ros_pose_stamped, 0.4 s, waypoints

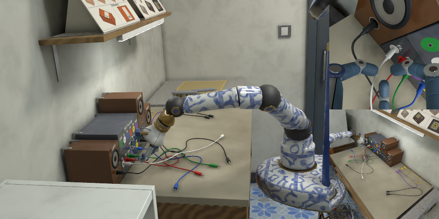R 620 395 87, 62 9 -78, 41 -89 22, 24, tips 0 -20 132, 17 10 133, -18 10 132. Base. Camera 28 1589 687, 35 -89 -30, -94 -34 -8
pose: {position: {x: 0.6200, y: 0.3947, z: 0.0871}, orientation: {x: 0.913, y: 0.234, z: 0.331, w: 0.034}}
gripper: {position: 0.0240}
thumb: {thumb_x: 0.0000, thumb_y: -0.0197, thumb_z: 0.1323}
index: {index_x: 0.0173, index_y: 0.0097, index_z: 0.1326}
middle: {middle_x: -0.0179, middle_y: 0.0101, middle_z: 0.1325}
base: {forward: 0.0000, left: 0.0000, turn_left: 0.000}

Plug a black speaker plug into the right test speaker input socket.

pose: {position: {x: 0.6200, y: 0.3949, z: 0.0869}, orientation: {x: 0.914, y: 0.234, z: 0.331, w: 0.034}}
gripper: {position: 0.0239}
thumb: {thumb_x: 0.0000, thumb_y: -0.0204, thumb_z: 0.1321}
index: {index_x: 0.0169, index_y: 0.0099, index_z: 0.1330}
middle: {middle_x: -0.0177, middle_y: 0.0099, middle_z: 0.1323}
base: {forward: 0.0011, left: -0.0122, turn_left: 0.000}
